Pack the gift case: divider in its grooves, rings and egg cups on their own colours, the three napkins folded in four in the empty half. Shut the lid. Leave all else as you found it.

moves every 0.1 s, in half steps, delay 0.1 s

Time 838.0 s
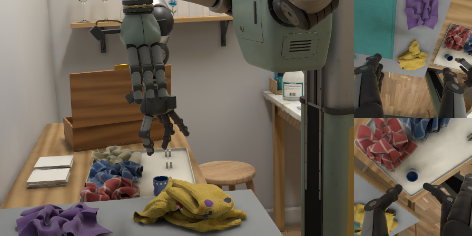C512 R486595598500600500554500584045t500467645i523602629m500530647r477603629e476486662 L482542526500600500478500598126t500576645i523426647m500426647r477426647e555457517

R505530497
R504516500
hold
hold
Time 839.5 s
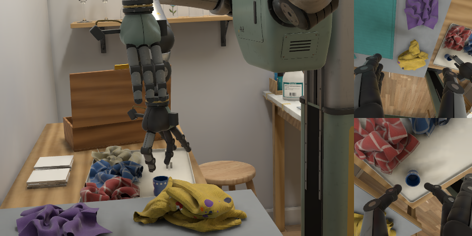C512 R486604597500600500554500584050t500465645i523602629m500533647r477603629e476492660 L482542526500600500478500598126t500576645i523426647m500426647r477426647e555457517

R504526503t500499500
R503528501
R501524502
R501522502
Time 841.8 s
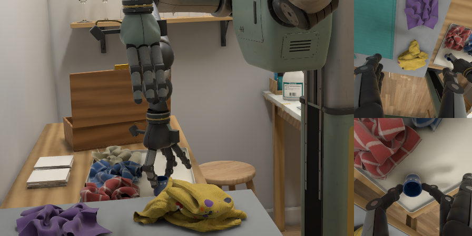C512 R486614597500600500554500584036t500471645i523599632m500524646r477599632e476499658 L482542526500600500478500598126t500576645i523426647m500426647r477426647e555457517

Ri500494505r500494505
Ri500494505r500494505
Ri500493505r500494504
hold
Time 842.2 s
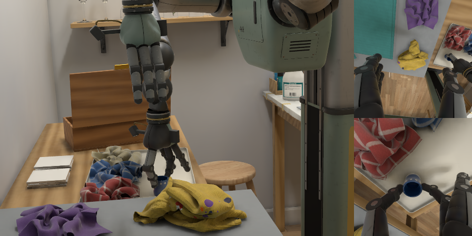C512 R486614597500600500554500584035t500471645i523593638m500524646r477592638e476499658 L482542526500600500478500598126t500576645i523426647m500426647r477426647e555457517

Rr500497502
R502496504i500498501r500496503
R502490504
R501480502i500498501r500498501
R501470502i500496502r500501499
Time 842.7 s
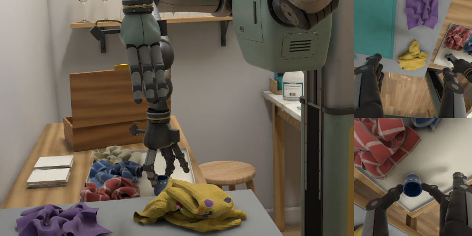C512 R487613597500600500554500584035t500471645i523588641m500524646r477587641e476499658 L482542526500600500478500598126t500576645i523426647m500426647r477426647e555457517

R500458504
R497442506i500496502
R494426510i500496502e501448515
R491416516
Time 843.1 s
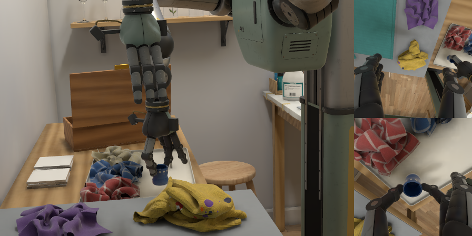C512 R486605597500600500554501584035t500471645i523584642m500524646r477584643e476493660 L482542526500600500478500598126t500576645i523426647m500426647r477426647e555457517

R487416527i500497502
R483420541
R476430556
R472440570i500500499m500486496
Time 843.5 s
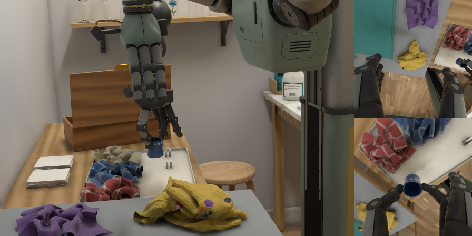C512 R483587603499600500554501584035t500471645i523581644m500524646r477584643e475480669 L482542526500600500478500598126t500576645i523426647m500426647r477426647e555457517

R470448580502502499500
R467450583
R468450585500502500500i500498501e501464586
R468452585500502500500e507466585
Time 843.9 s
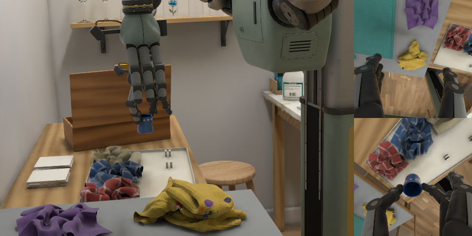C512 R476575619500600500555500584035t500471645i523580644m500524646r477584643e473472686 L482542526500600500478500598126t500576645i523426647m500426647r477426647e555457517

R467452583502504499500e509472581
R468450585e513474584
R468450585500502500500e519476583
R468452585500502500500e522480579
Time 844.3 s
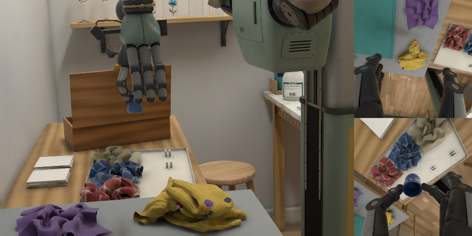C512 R469565636500600500556500583035t500471645i523578645m500524646r477584643e475465706 L482542526500600500478500598126t500576645i523426647m500426647r477426647e555457516

R468452585e526482574
R467454586502502499500e529484571
R464458585e530486564
R462462586500502500500e537476557
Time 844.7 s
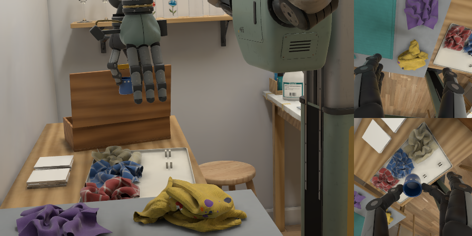C512 R461555654500600500557500582035t500471645i523578645m500524646r477584643e481461723 L482542527500600500478500598126t500576645i523426647m500426647r477426647e555457516

R459468585501502502500e537478548
R456472587501504502500e531490545
R456476587
R455476585
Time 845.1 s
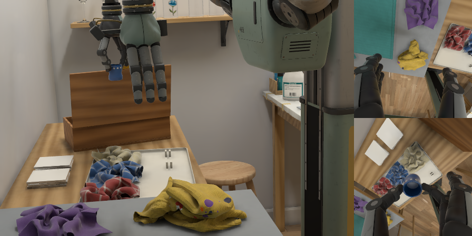C512 R452548673500600500559500581035t500471645i523578645m500524646r477584643e489457736 L482542527500600500478500598126t500576645i523426647m500426647r477426647e555457517

R454478588502502499500
R454478588
R455480585501502502500e515500519
R458484586501502502500e513500516
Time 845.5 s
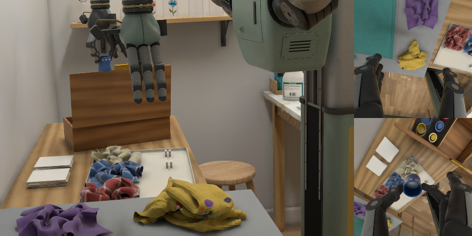C512 R442544692501600500560500580035t500471645i523578645m500524646r477584643e493459744 L482542527500600500478500598126t500576645i523426647m500426647r477426647e555457517

R458488591e507502512
R458492591
R459498588
R460502590
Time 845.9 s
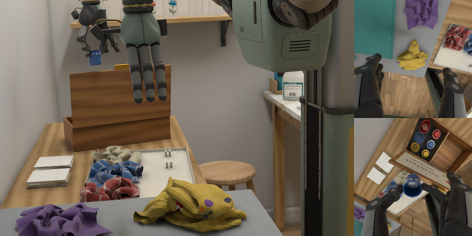C512 R432541711500600499561500580035t500471645i523578645m500524646r477584643e496459748 L482542527500600500478500598126t500576645i523426647m500426647r477426647e555457516

R462514582
R467532565
R470552550
R471570536
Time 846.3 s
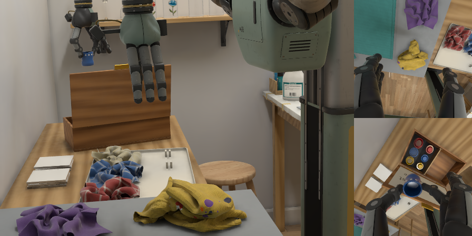C512 R423545728500600499561500580035t500471645i523578645m500524646r477584643e494463749 L482542527500600500478500598126t500576645i523426647m500426647r477426647e555457516

R474582528
R475590525e468558499
R477592521e470568503
R479592520e470570500
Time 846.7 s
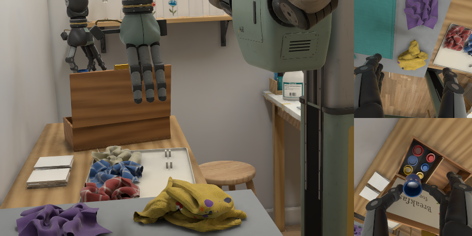C512 R417562735501600500560500580035t500471645i523578645m500524646r477584643e488473749 L482542527500600500478500598126t500576645i523426647m500426647r477426647e555457516

R483584516e473564496
R490578510e478560496
R494574506e481554494
R499566503e486546494
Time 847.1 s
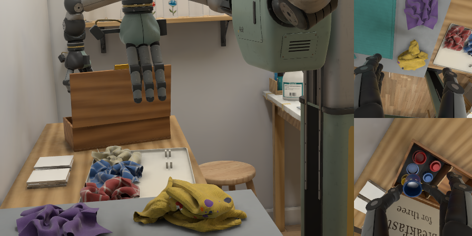C512 R413582739501600500561500580035t500471645i523578645m500524646r477584643e483487750 L481542527500600500478500598126t500576645i523426647m500426647r477426647e555457516

R500560500e488544495
R503552501e490540494
R503540501
R502526499
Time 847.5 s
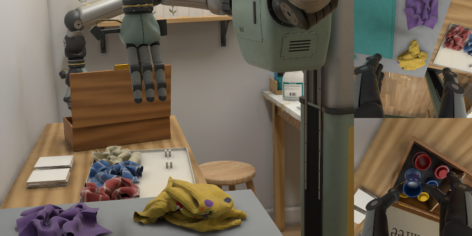C512 R412596739500600500561500580035t500471645i523578645m500524646r477584643e481496749 L482542527500600500478500598126t500576645i523426647m500426647r477426647e555457516

R502512499
hold
hold
hold
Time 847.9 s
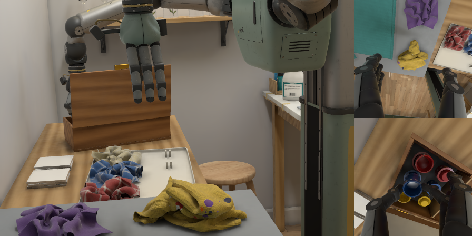C512 R412600739500600500561500580035t500471645i523578645m500524646r477584643e480498749 L482542527500600500478500598126t500576645i523426647m500426647r477426647e555457517

hold
R504498498
hold
hold
R504496498
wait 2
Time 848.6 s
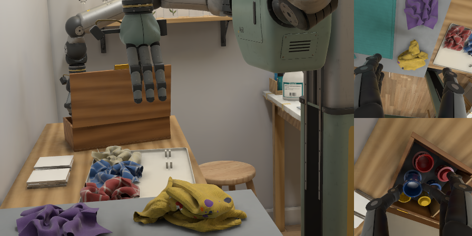C512 R412600739500600500561500580035t500471645i523578645m500524646r477584643e481498749 L482542527500600500478500598126t500576645i523426647m500426647r477426647e555457517

R502500499
R502502499
R502504499
R502506499
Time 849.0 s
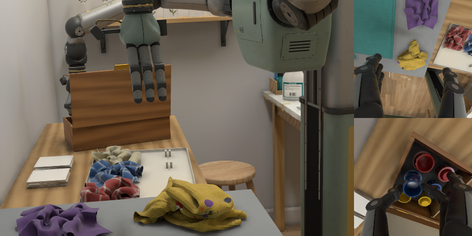C512 R412600739500600500561500580035t500471645i523578645m500524646r477584643e481498749 L482542527500600500478500598126t500576645i523426647m500426647r477426647e555457517

R502508499
R503510501
R503510501e495518496
R502510499e495522496
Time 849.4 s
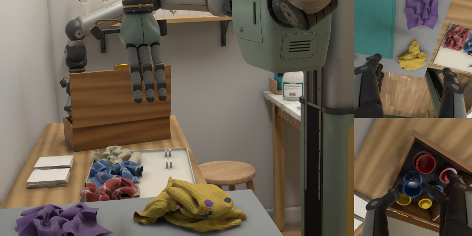C512 R412603739500600500561500580035t500471645i523578645m500524646r477584643e480499749 L482542527500600500478500598126t500576645i523426647m500426647r477426647e555457517

R504510500
R502506499
R502504499
hold
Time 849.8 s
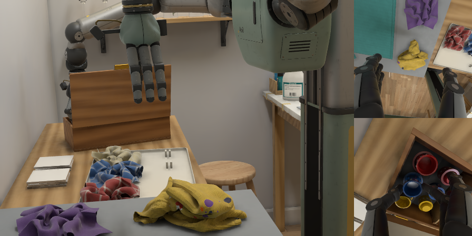C512 R412605739500600500561500580035t500471645i523578645m500524646r477584643e480502749 L482542527500600500478500598126t500576645i523426647m500426647r477426647e555457516

R504500500
hold
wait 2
Rt500506499m500493499r500503499
Rt500499500m500499500r500501500
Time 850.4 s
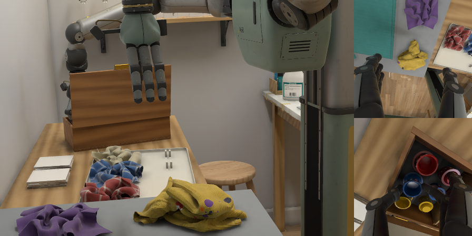C512 R412605739500600500561500580035t500471645i523578645m500524646r477584643e480503749 L482542527500600500478500598126t500576645i523426647m500426647r477426647e555457517

Rm500501500
Rt500499500r500498501
Rt500499500r500499500
Rt500499500i500502499m500501500r500501500
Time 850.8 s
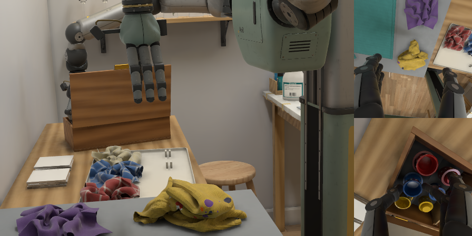C512 R412605739500600500561500580039t500470645i523578645m500527647r477584643e480503749 L482542527500600500478500598126t500576645i523426647m500426647r477426647e555457517

Rt500497500i500504498m500504500r500504498
Rt500497500
Rt500498500m500502500
Ri500510494m500501500r500507495
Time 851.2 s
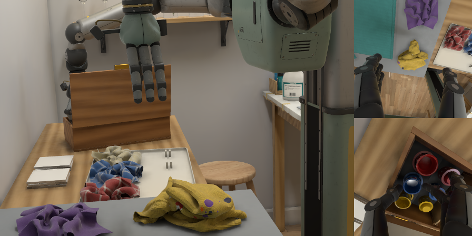C512 R412605739500600500561500580045t500467645i523581644m500530647r477587641e480502749 L482542527500600500478500598126t500576645i523426647m500426647r477426647e555457517

Rt500501500i500514492r500510493
Ri500513491r500508494
Ri500512491r500505496
Ri500505495r500508493
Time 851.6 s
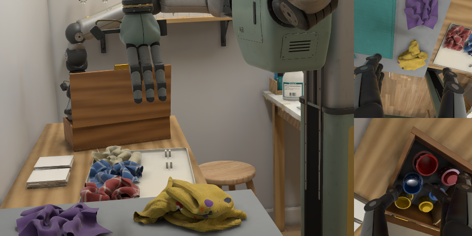C512 R412605739500600500561500580045t500468645i523595635m500530647r477594637e480502749 L482542527500600500478500598126t500576645i523426647m500426647r477426647e555457517

Ri500504497r500508493
Ri500504497r500509493
Rr500506495
R502494499i500504496 L503500501500498500500t500496500i500504500m500504500r500504500
R502488499i500504496r500502498 L503500501500496500500t500493500i500507500m500507500r500507500
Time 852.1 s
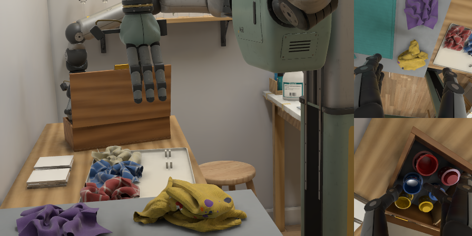C512 R412605739500600500561500580044t500468645i523598633m500530647r477600631e480502749 L482542527500600500478500598126t500576645i523426647m500426647r477426647e555457517

R502478499 L502502504500492500500t500490500i500510500m500510500r500510500
R503464501500502500500 L501504506500484500500t500489500i500510500m500510500r500510500
R503446501500506500500r500501499 L500506509500478500500t500491500i500510500m500510500r500510500
R503430501500510500500 L500506509500474500500t500492500i500511500m500511500r500511500
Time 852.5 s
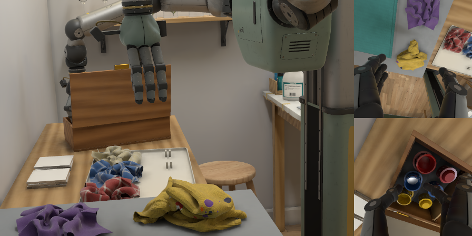C512 R412601739500600500561500579044t500468645i523598633m500530647r477602630e481500749 L481543528500600500471500596112t500566645i523437647m500437647r477437647e554458516

R506418499500516500500 L500508509498472501500t500494500i500511500m500511500r500511500
R508406498500520500500 L499510512498470501500t500494500i500511500m500511500r500511500
R514402497499524498500e510454502 L499510512500470500500t500494500i500511500m500511500r500511500
R523402492499526498500e513438500 L499508512501470502500t500493499i500511500m500511500r500511500
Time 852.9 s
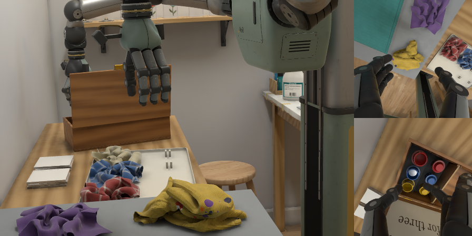C512 R412584738499600500569501572044t500468645i523598633m500530647r477602629e483493752 L481545530500600500452500588091t500558646i523449647m500449647r477449647e553459516

R532404487502526499500e522434504 L499508512501470502500t500492499i500510500m500510500r500510500
R540406485502524499500e526440506 L499510512500470500500t500491500i500505500m500505500r500505500
R545410483499524498500e529444507 L499510512500470500500t500490500i500503500m500503500r500503500
R545414478499526498500e530440502 L499508512498470501500t500489500
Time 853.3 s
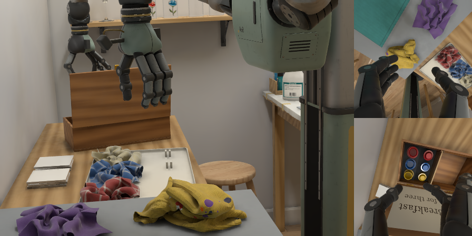C512 R418563736499600500582500557044t500468645i523598633m500530647r477602629e489480755 L480547532500600500433500575072t500550645i523460647m500460647r477460647e551460515

R544426467500526500500e527442495 L499508512500470500500t500495499i500505499m500505499r500505499
R544440451500528500500e522448490 L499508512500470500500t500502500i500501500m500501500r500501500
R545460435499528498500e512466489 L498510510500470500500t500501500
R543480423499528498500e502472483 L497510511500470500500t500497500
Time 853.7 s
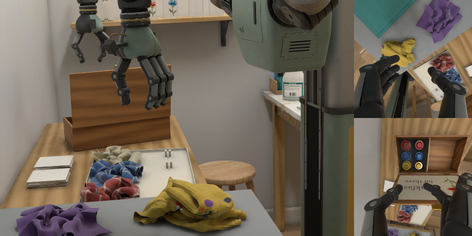C512 R428548729499600500592501540044t500468645i523598633m500530647r477602629e497468756 L479549535500600500418500557062t500543645i523463646m500463646r477463646e550462515

R540494413499530498500e497474477 L497510511500470500500t500489499i500504499m500504499r500504499
R539498408499530498500e489482474 L498508513498470501500t500499500i500499500m500499500r500499500
R542502405499530498500e481492474 L499508512498470501500t500499500i500499500m500499500r500499500
R540508406498530501500e478494471 L499508512501470502500
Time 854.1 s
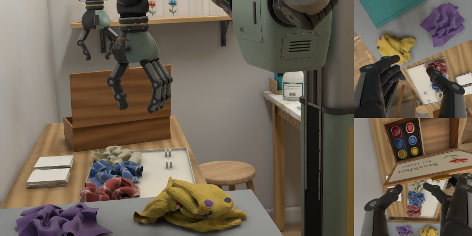C512 R436545711500600500598500518044t500468645i523598633m500530647r477602629e497463752 L478552538500600500407500537056t500538645i523464646m500464646r477464646e547463516

R537514408498530501500 L499510512501470502500
R536518406497530499500 L499510512500470500500
R536520406497532499500 L499508512500470500500
R534524407497532499500 L498508513500470500500
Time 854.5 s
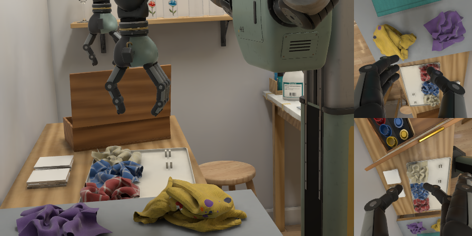C512 R444548690500600500600500496044t500468645i523598633m500530647r477602629e492462746 L478554540500600500401500515060t500540645i523462647m500462647r477462647e546464515

R534524407497530499500e466500441 L500508513500470500500
R535522409500530500500e468498436 L500508513500472500500
R534520416500528500500e468502440 L499506512498474501500
R530518425497526499500e471506445 L500506509498478501500
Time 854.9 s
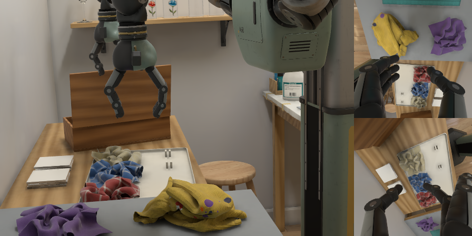C512 R451554670500600501596500473044t500468645i523598633m500530647r477602629e485462734 L477556543500600500400500493060t500540645i523462647m500462647r477462647e544466515

R523514442497520499500 L499506507500482500500
R516510462498514501500 L501502506500488500500
R509504479 L500498504500494500500
L502498504
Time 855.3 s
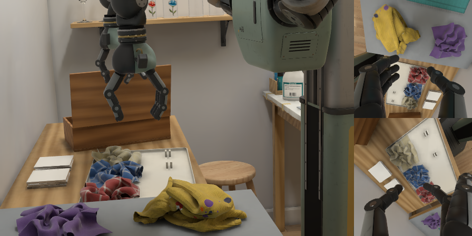C512 R456557657500600501591500458044t500468645i523598633m500530647r477602629e480463724 L477557544500600500402500479060t500540645i523462647m500462647r477462647e542466516

hold
R502500504
hold
hold
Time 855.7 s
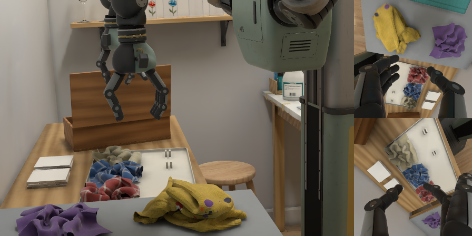C512 R457557656500600500591500458044t500468645i523598633m500530647r477602629e480463723 L477557544500600500402500478060t500540645i523462647m500462647r477462647e542466516

R501498502500502500500
R502498504 L503498501
R502500504
L503498501
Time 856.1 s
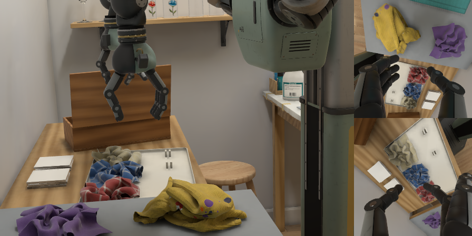C512 R456557656500600500590500457044t500468645i523598633m500530647r477602629e480463723 L477557544500600500402500478060t500540645i523462647m500462647r477462647e542466516

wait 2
Rt500498501i500503498m500503501r500499501
Rt500487504i500496503m500513503r500492506
Rt500475504i500487508m500526502r500482512
Rt500465501i500479513m500537500r500476515
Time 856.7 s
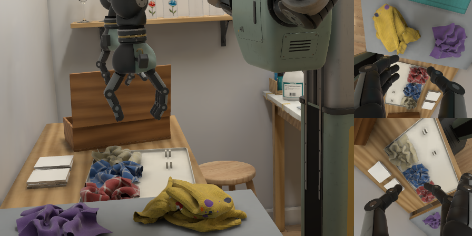C512 R456558656500600500590500457051t500465646i523598633m500534648r477601631e479463723 L477557544500600500402500478060t500540645i523462647m500462647r477462647e542466516

Rt500468498i500480511m500528498r500479512
Rm500519497
Rt500486496i500493503m500509497
hold
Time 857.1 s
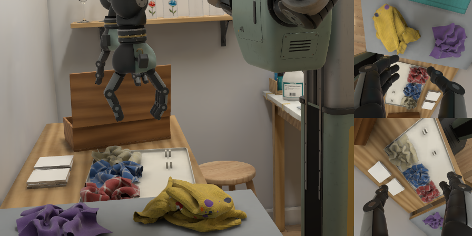C512 R456558656500600500590500457120t500431647i523577646m500569648r477577646e479463723 L477557544500600500402500478060t500540645i523462647m500462647r477462647e542466516

Rt500496498m500503499
R502500499t500501499i500496500m500497500r500496500 L504500503500498500500t500497500i500504500m500504500r500504500
R504502495500502500500t500506500i500493500m500493500r500492500 L504502503500494500500i500502500m500502500r500502500
R505506488500508500500t500509500i500490500m500490500r500490500 L503504505500488500500t500487498i500507499m500507499r500507499
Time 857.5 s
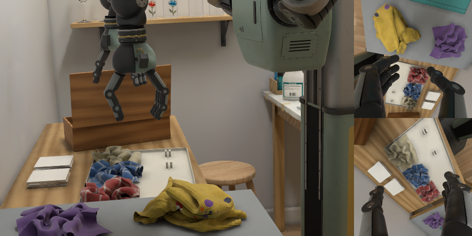C512 R456558656500600500590500457126t500426645i523573647m500573647r477573647e479463723 L477558544500600500403500478059t500539645i523463647m500463647r477463647e543467516

R507512480500514500500t500511500i500490500m500489500r500490500 L504506507500482500500t500498500i500502500m500502500r500502500
R510518472500518500500t500510499i500490499m500489499r500490499 L505510509500476500500t500495500i500503500m500503500r500503500
R512522467498522501500t500508499i500490499m500489499r500489499 L505514509498472501500t500502500i500500501m500500501r500500501
R513526461498524501500t500506500i500490500m500489500r500489500 L506516511498468501500t500501500e492506502
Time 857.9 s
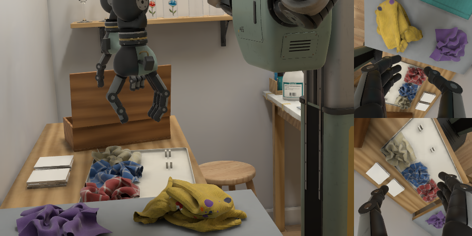C512 R458560652500600500586500449105t500437645i523560647m500560647r477560647e477465719 L477559545500600500406500465049t500533645i523467646m500467646r477467646e542468515

R514528458500526500500t500506500i500490500m500489500r500490500 L507516512500466500500e492506502
R513528457500526500500t500507500i500489500m500489500r500489500 L504514512501468502500e491510500
R513526457498528501500t500508500i500489500m500488500r500489500 L504516512501468502500e489510501
R515528456497528499500t500509500i500488500m500488500r500488500 L506516511500468500500e491510500
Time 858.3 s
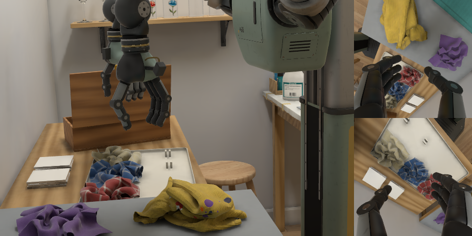C512 R460566642500600501574501433085t500444645i523548647m500546646r477548647e474469711 L478563547500600500417500444049t500534644i523467647m500467647r477467647e541470515

R513528457497526499500t500510500i500488500m500494500r500489500 L507514512500468500500
R514526458500526500500t500510500i500495500m500495500r500495500 L507514512500466500500
R514526458500526500500t500510500i500495500m500496500r500495500 L506516511498468501500
R513528457498528501500t500510500e493520454 L506516511498468501500
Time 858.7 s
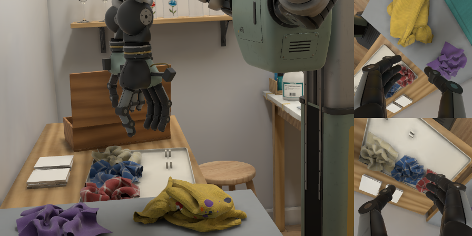C512 R463573633500600500559500419066t500453645i523536647m500537646r477536647e471474701 L478567549500600500434500425049t500534644i523467647m500467647r477467647e540472514

R512530459498526501500t500509500 L505516513500468500500
R511534462500526500500t500502500i500497500m500498500r500497500 L505514513500466500500
R511538465500524500500t500501500i500499500m500499500r500499500 L505514513500466500500
R510540468498522501500t500503500 L504514512500468500500
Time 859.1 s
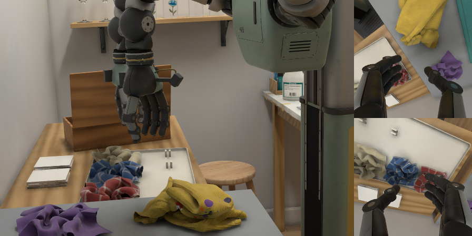C512 R465580623500600500542500409053t500462645i523533647m500533646r477533647e470479691 L479571551500600500455500411049t500534644i523467647m500467647r477467647e538474514

R511542469498522501500t500504499i500499500m500499500r500499500 L505516513500468500500
R507544471498522501500t500508498i500497499m500497499r500497499 L507516512500468500500
R507548471498522501500t500502500i500501500m500501500r500501500 L507514512498468501500e490506503
R508548473500522500500i500501500m500501500 L504516512498468501500e490506503
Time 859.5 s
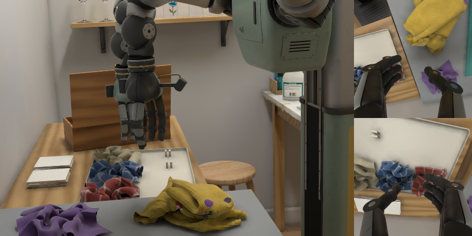C512 R467589616500600500526500403049t500465645i523532647m500532646r477532647e469487683 L480575554500600500478500403049t500534644i523467647m500467647r477467647e537477514

R508546473500520500500 L504514512500468500500e490508503
R506542477498518501500t500499500 L506514511500470500500
R506534481498514501500 L506512511500474500500
R505524488498510501500 L505508509500480500500
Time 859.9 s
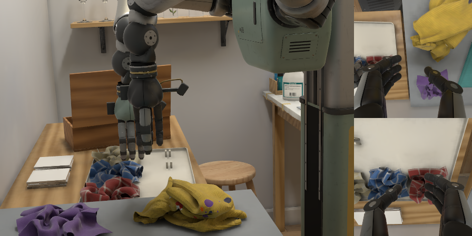C512 R468599609500600500511500401049t500466645i523533647m500533646r477533647e469495676 L481578555500600500502500400049t500534644i523467647m500467647r477467647e535479514

R505514493500508500500 L502504508500486500500
R504508495500504500500 L503502505498492501500
L502500504
hold
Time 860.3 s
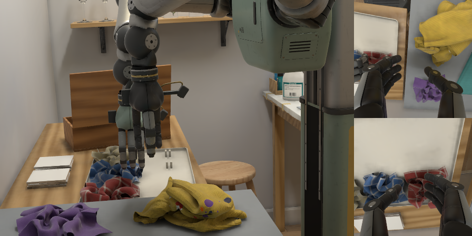C512 R469604607500600500505500400049t500466645i523533647m500533646r477533647e470499673 L481580557500600500513500401049t500534644i523467647m500467647r477467647e534480514

hold
hold
R501502502
R501508502
R501516502
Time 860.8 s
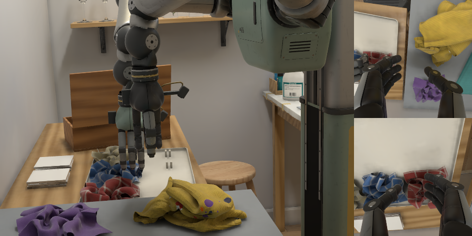C512 R468604607500600500505500400050t500466645i523533647m500533646r477533647e470499673 L481580557500600499513499401049t500534644i523467647m500467647r477467647e534480515

R503524501497500499500
R503530501e502518495
R501534502498500501500e501518493
R502532499
